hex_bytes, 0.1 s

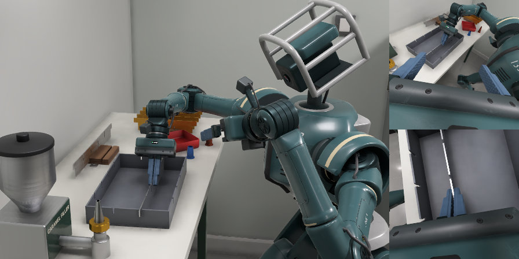R -112 668 1405, -6 83 -55, -99 0 11, 2. L 81 419 1129, -36 44 82, 92 5 38, 110. Base. Camera 713, 0 34 94, 100 -1 0

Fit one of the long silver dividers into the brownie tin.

800800800800800800CC2800800800800800800000800800800
